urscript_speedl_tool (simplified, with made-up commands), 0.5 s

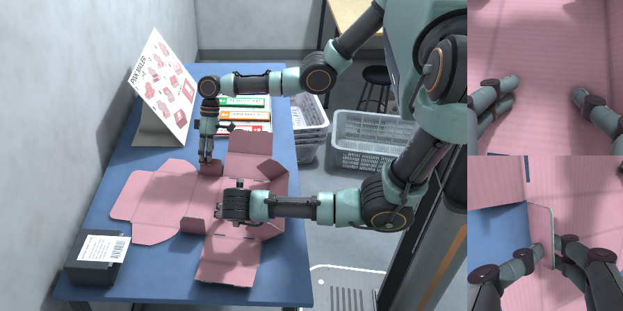R -103 818 932, -9 90 -43, -14 -44 -89, 0, tips 0 -8 144, 12 6 146, -12 6 145. L -6 855 741, 1 81 58, 99 8 -12, 60, tips 0 38 145, 12 -36 147, -12 -43 146. Base. Camera 877, -2 65 76, 100 2 0

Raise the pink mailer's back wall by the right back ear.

right: speedl(in_tool([0.040, 0.011, -0.022, -0.01, -0.55, -0.26]), a=5)
right: rq_move(255)
right: set_thumb([0.000, 0.000, 0.000])
right: set_index([0.000, 0.000, 0.000])
right: set_middle([0.000, 0.000, 0.000])
left: speedl(in_tool([0.000, 0.000, 0.000, 0.00, 0.00, 0.00]), a=5)
left: rq_move(134)
left: set_thumb([0.000, 0.005, -0.001])
left: set_index([0.000, -0.002, 0.000])
left: set_middle([0.000, -0.002, 0.000])
set_base([0.000, 0.000, 0.000])
